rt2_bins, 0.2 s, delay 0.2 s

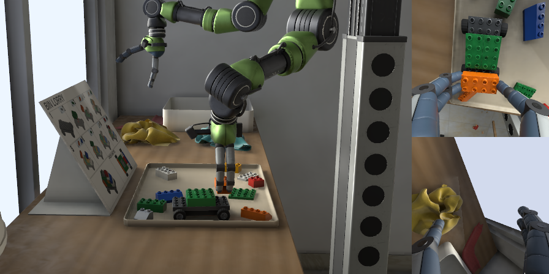R 623 -368 254, 58 -5 -81, 78 -25 57, 126, tips 0 -75 146, 12 74 147, -12 74 147. L 313 417 86, 0 2 -100, 10 -99 -2, 57, tips 0 36 144, 12 -38 147, -12 -38 146. Base. Camera 327 1616 453, 2 -98 -22, -100 -2 1

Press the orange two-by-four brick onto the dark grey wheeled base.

0 128 128 128 128 128 128 0 128 128 128 128 128 128 128 128 128 129 128 122 128 128 128 170 128 128 128 128 128 128 128 128 128 128 128 128
